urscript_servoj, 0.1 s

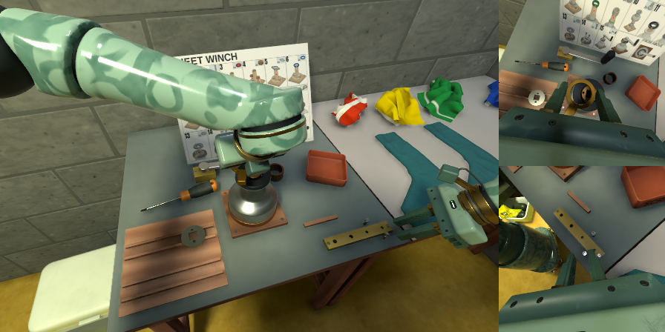R joints 87 72 -96 103 -82 62 -83, 469 -292 840, 8 57 -82, 99 -14 -1, 24. L joints 117 13 -105 109 -146 111 84, 515 55 968, 52 23 -82, 40 -92 0, 52. Torso joints 259. Base. Head 6 46. Camera 180 8 1295, 69 7 -72, 10 -100 0
servoj([1.5194, 1.2637, -1.6829, 1.7922, -1.4228, 1.0747, -1.4424]) # right
rq_move(200) # right
servoj([2.0359, 0.2343, -1.8399, 1.9091, -2.5407, 1.9341, 1.4709]) # left
rq_move(134) # left
set_torso([0.259])
set_base([0.000, 0.000, 0.0000])
set_head([0.0996, 0.7969])

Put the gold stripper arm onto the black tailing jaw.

servoj([1.5141, 1.2588, -1.6848, 1.7852, -1.4194, 1.0708, -1.4462]) # right
servoj([2.0323, 0.1374, -1.8519, 1.7701, -2.5031, 1.9979, 1.5352]) # left
rq_move(155) # left
set_torso([0.261])
set_base([0.000, 0.000, -0.0001])
set_head([0.1021, 0.7975])
